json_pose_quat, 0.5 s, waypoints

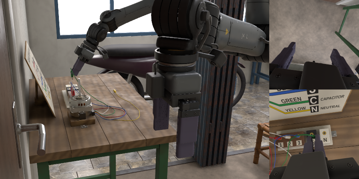R 357 -512 113, 53 0 -85, 7 -100 4, 8. L 285 419 240, 0 0 -100, 0 -100 0, 94. Base. Camera 491 868 489, -28 -91 -32, -96 29 1
{"right": {"position": [0.357, -0.512, 0.113], "rotation": [0.011, 0.960, 0.038, 0.276], "gripper": 0.008}, "left": {"position": [0.285, 0.419, 0.240], "rotation": [0.000, -1.000, 0.000, 0.000], "gripper": 0.094}, "base": [0.000, 0.000, 0.000]}

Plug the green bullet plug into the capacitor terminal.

{"right": {"position": [0.367, -0.502, 0.085], "rotation": [-0.004, 0.955, 0.010, 0.297], "gripper": 0.000}}
